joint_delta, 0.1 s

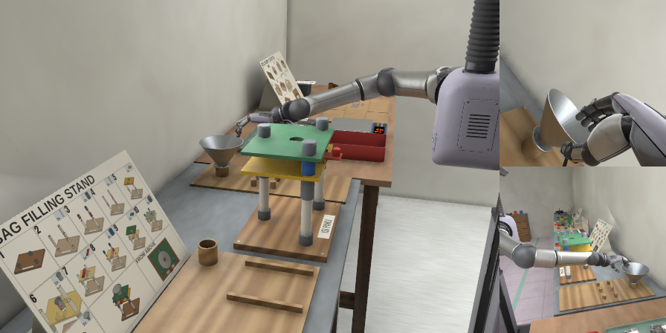R joints 80 55 83 80 -161 -15 72, 685 -230 139, 52 10 -85, 83 17 53, 35, tips 12 16 104, 18 63 105, 4 63 105, -10 63 102. Torso joints 770. Base. Camera 213 1151 617, 29 -88 -37, -95 -31 -1

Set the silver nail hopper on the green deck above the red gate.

R435450559420492526470492t500503500i500495500m500495500r500495500 B500500500
